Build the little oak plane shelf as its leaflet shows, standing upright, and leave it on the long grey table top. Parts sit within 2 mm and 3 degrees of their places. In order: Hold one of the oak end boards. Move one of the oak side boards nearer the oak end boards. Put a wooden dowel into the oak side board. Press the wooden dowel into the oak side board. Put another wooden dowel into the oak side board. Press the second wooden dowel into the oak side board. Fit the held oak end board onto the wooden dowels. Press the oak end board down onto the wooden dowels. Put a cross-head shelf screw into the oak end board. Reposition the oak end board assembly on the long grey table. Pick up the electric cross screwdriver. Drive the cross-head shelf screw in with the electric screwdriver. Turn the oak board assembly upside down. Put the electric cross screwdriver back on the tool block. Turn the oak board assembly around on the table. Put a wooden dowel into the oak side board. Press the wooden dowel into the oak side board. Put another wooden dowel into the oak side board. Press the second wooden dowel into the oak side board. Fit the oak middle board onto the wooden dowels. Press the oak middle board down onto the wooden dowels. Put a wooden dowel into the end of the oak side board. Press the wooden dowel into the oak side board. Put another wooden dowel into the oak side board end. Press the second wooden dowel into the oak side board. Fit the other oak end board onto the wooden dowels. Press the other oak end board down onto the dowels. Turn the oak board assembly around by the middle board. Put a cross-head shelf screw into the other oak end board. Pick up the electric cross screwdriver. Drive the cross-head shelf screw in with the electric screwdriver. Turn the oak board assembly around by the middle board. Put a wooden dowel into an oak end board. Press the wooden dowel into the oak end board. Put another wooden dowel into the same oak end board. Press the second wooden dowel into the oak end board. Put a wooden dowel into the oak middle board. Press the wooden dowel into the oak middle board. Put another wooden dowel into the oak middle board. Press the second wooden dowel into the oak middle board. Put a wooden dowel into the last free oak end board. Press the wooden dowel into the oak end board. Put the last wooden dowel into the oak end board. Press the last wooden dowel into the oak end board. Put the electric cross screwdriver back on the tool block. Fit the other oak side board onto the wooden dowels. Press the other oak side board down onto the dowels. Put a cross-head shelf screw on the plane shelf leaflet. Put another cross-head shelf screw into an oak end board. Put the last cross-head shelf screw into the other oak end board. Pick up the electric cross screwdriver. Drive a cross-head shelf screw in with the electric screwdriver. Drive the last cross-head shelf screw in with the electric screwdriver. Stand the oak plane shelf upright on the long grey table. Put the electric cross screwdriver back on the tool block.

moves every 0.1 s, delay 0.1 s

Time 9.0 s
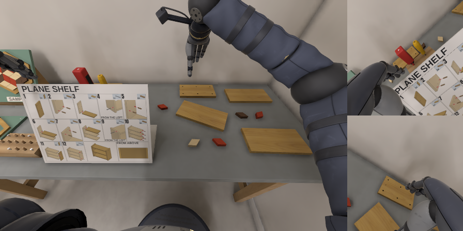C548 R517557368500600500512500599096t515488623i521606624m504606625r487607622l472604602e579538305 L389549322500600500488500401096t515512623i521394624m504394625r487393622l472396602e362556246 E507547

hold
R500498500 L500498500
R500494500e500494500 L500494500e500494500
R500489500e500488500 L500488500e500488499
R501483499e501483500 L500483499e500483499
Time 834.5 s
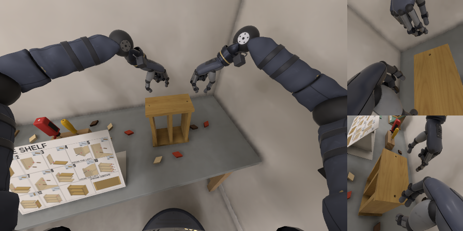C547 R531578362500600500404500528021t516529624i524565625m506565625r490540566l478539559e603555302 L480580368500600501419501441042t515491618i515411625m506456574r490460566l479461560e402536304 E500547

R507487516500517500500 L449491490500483500500t501489491i501510484e465492470
R506486515500517500500 L448492489500483500500t501490497i502509492e468493469
R505485515500517500500 L448493489499484500500t501489499i501510498e471497469
R505485515500517500500 L449496488499486501500t501491500i501511500
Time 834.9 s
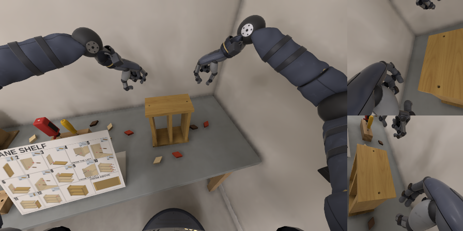C547 R533572369500600500415500552021t516529624i524565625m506565625r490540566l478539559e603550301 L456577363501600500438501422021t517477607i517426608m506456574r490460566l479461560e386534290 E500547

R506486515501518500500 L449499487500488501500i500506500
R506486515501518500500 L449502487500490501500i501506500
R506486515500517499500 L449504486499493500500t499502500i500502499
R506486516500517499500 L450506484499495500500t499501498i501507497m500500498r500500499l500499498
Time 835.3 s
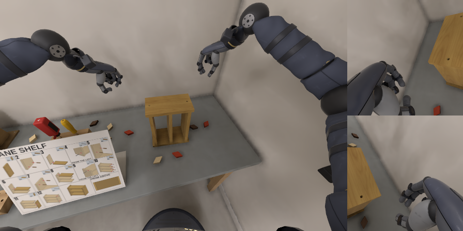C547 R536565376500600500432500573021t516529624i524565625m506565625r490540566l478539559e601546302 L434576357500600500452500412009t518470607i517435608m506456574r490460566l479461560e374536276 E500547

R506485516500517500500 L450509484500496500500t500499500i500502500m501500500r500500501l500499500
R506486515500517500500 L450509484500496500500t501498499i501503499m501500500r500499500e485512466
R506486515501517500500 L451509484500496501500t501492497i501507497m500500498r500499498l500500498e488509467
R506486515501517500500 L451508484500496501500t500499500i500501500m499500501r499500500l500501500
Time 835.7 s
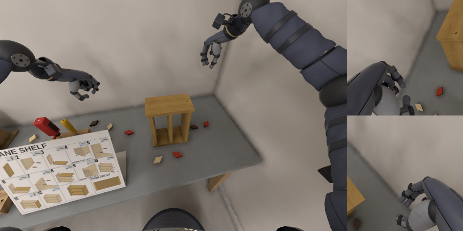C547 R539559383500600499453500588021t516529624i524565625m506565625r490540566l478539559e598541304 L412580350501600500458501409006t518469606i518439607m507456574r490459566l479460559e366543260 E500547

R507486515500517500500 L451509484499496500500i499497502r500501501
R505487514500516499500e487484503 L450509485499496500500
R504489512500514499500 L450509485500496500500
R503492508500509500500 L450509484500496500500
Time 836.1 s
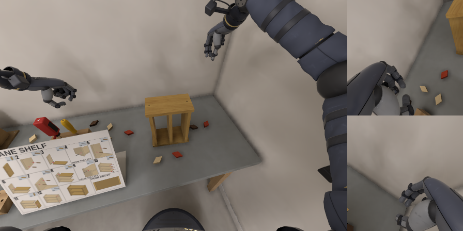C547 R541553389500600500477500597021t516529624i524565625m506565625r490540566l478539559e592535306 L389584343500600500464500407006t517468606i518438608m506456574r490460566l478461559e362548247 E500547

R502497503501504500500 L450509484500496501500
L451508484500496501500
R501500500500500500500 L452508484500496500500
L451509484499496500500
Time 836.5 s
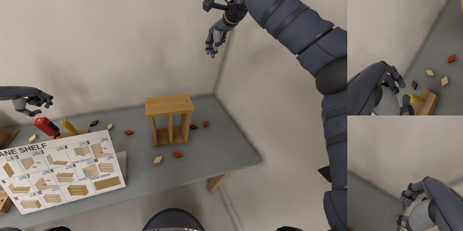C547 R542552391500600500483500599021t516529624i524565625m506565625r490540566l478539559e590533306 L367588336500600500470500405006t517469606i518438608m506456574r490460566l478461559e361552237 E500547

L450509484499496500500
L450509485500496500500
L450509484500496501500
L451510483500496501500
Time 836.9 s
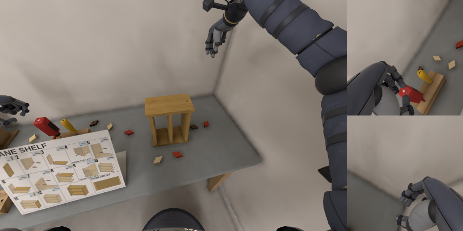C547 R542552391500600500483500598021t516529624i524565625m506565625r490540566l478539559e590532306 L345592329501600500475500403006t517469606i518438608m506456574r490460566l478461559e361553233 E500547

L452512482500495500500
L455516480500494500500
L459522477500493501500
L466528473500491501500e501507490
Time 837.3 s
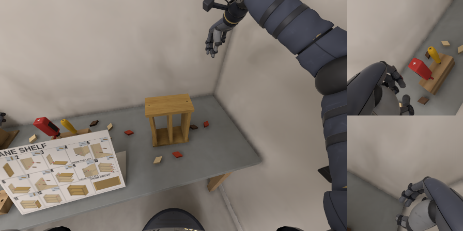C547 R542552391500600500483500598021t516529624i524565625m506565625r490540566l478539559e590532306 L324599321501600500483500401006t517469606i518438608m506456574r490460566l478461559e361553232 E500547

L474533470500490501500e501509484
L480537469500490501500e502510480
L484539469500489500500
L486540469500489500500
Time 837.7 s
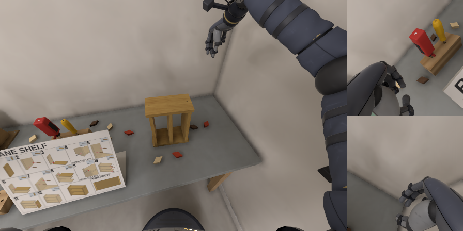C547 R542552391500600500483500598021t516529624i524565625m506565625r490540566l478539559e590532306 L313614308500600500498500400006t517469606i518438608m506456574r490460566l478461559e361557226 E500547

L486540469500489500500
L486540468500489500500
L486540468500489500500
L486540468500489501500
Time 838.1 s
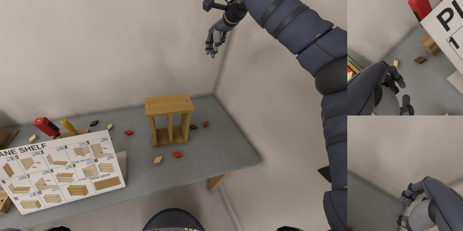C547 R542552391500600500483500598021t516529624i524565625m506565625r490540566l478539559e590533306 L307632293501600499515499401006t517469606i518438608m506456574r490460566l478461559e362560219 E500547

L485539469500489501500
L487535472500491500500
L490527479500493500500e504519497
L492520483500494501500e507527492
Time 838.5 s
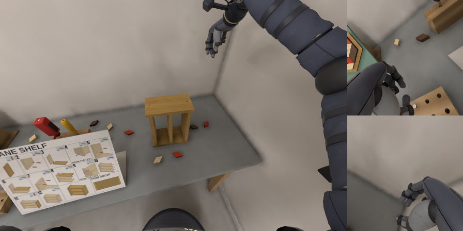C547 R542552391500600500483500598021t516529624i524565625m506565625r490540566l478539559e590533306 L301648281501600500530499405006t517469606i518438608m506456574r490460566l478461559e364565217 E500547

L496512490500496501500e507523493
L499505496
L500500500500500500500
hold
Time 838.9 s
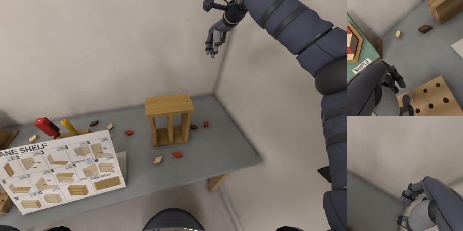C547 R542552391500600500483500598021t516529624i524565625m506565625r490540566l478539559e590533306 L299653277500600500534500406006t517469606i518438608m506456574r490460566l478461559e366574215 E500547

hold
hold
R501499500
R501499501 L501500501
R501500501
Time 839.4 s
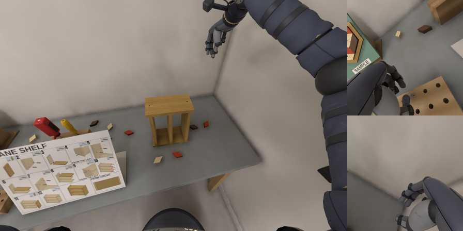C547 R542552391500600500483500598021t516529624i524565625m506565625r490540566l478539559e590533306 L299653277500600500534500406006t517469606i518438608m506456574r490460566l478461559e366574215 E500547

hold
L500499500
hold
L500502499
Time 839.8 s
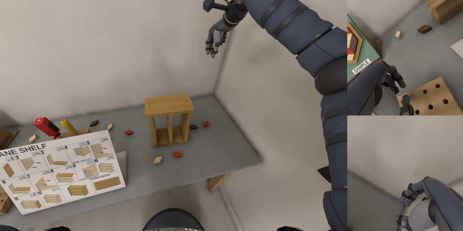C547 R542552391500600500483500598021t516529624i524565625m506565625r490540566l478539559e590533306 L300653277500600500534500406006t517469606i518438608m506456574r490460566l478461559e366574215 E500547

L500509497e505515499
L500514496e508524500
L500515497e508523503
L501512499e506518504
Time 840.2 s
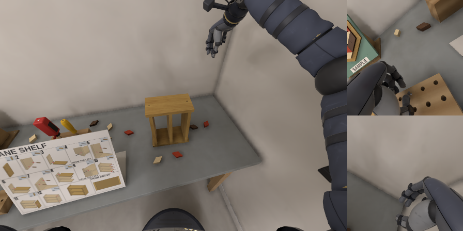C547 R542552391500600500483500598021t516529624i524565625m506565625r490540566l478539559e590533306 L300656276500600500534500406006t517469606i518438608m506456574r490460566l478461559e368579215 E500547

L501506500
L500501500500500501500
L500500500
hold
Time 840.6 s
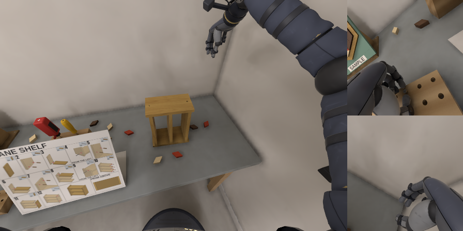C547 R542552391500600500483500598021t516529624i524565625m506565625r490540566l478539559e590533306 L300659276500600500534500406006t517469606i518438608m506456574r490460566l478461559e369584216 E500547

Lt500495500i500505500
hold
Li501505500
Lt500498500i501505500
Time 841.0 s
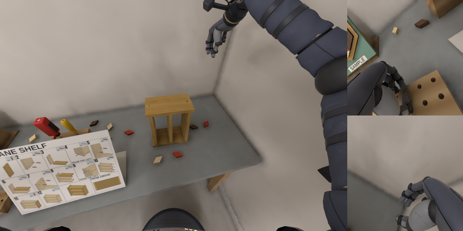C547 R542552391500600500483500598021t516529624i524565625m506565625r490540566l478539559e590533306 L300659276500600500534500406001t517465606i518442608m506457574r490460566l478461559e369584216 E500547

Lt500504500i500505500
Lt500503500i500501500
Lm500500499r500500499
Lt500499500l501499499
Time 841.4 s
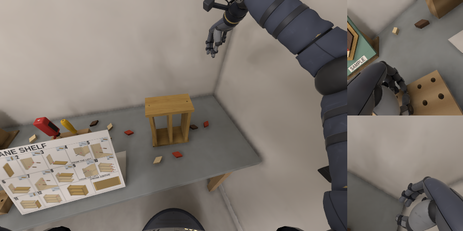C547 R542552391500600500483500598021t516529624i524565625m506565625r490540566l478539559e590533306 L300659276500600500534500406001t517467606i519445608m506457574r490460566l478461559e369584216 E500547

Li500501500m500500498
Lr500499499
Lt500499500
hold
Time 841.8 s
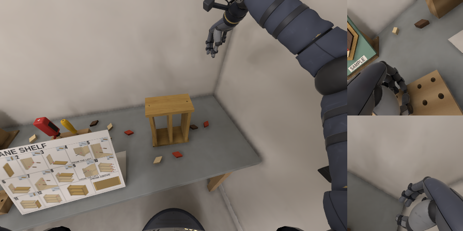C547 R542552391500600500483500598021t516529624i524565625m506565625r490540566l478539559e590533306 L300659276500600500534500406000t517466606i519445608m506457572r490460565l479460558e369584216 E500547

L501498500
L501496500e502502497
L500493500t500499499e502503497
L500491500i500501499e501500497
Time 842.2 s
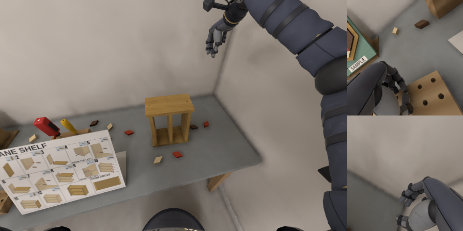C547 R542552391500600500483500598021t516529624i524565625m506565625r490540566l478539559e590533306 L300658276500600500534500406000t517466607i519445608m506457572r490459565l479460558e370584215 E500547

L500488500e500498496
L501489500
Li500501500
hold
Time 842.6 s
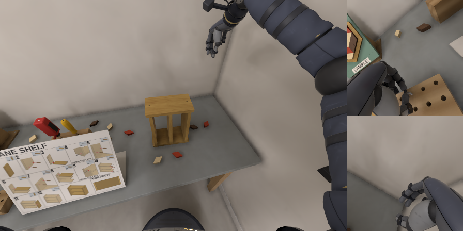C547 R542552391500600500483500598021t516529624i524565625m506565625r490540566l478539559e590533306 L300654276499600500534500406000t517465606i519445608m506457572r490459565l479460558e370583213 E500547

hold
L500490500t500499500
L500479500
L500472500
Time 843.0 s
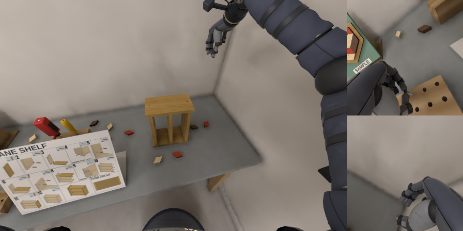C547 R542552391500600500483500598021t516529624i524565625m506565625r490540566l478539559e590533306 L300651276500600500534500406000t517465606i519445608m506457572r490459565l479460558e370582212 E500547

L501468501
L504463508500503499500
L508461517500506499500
L512462527500509500500
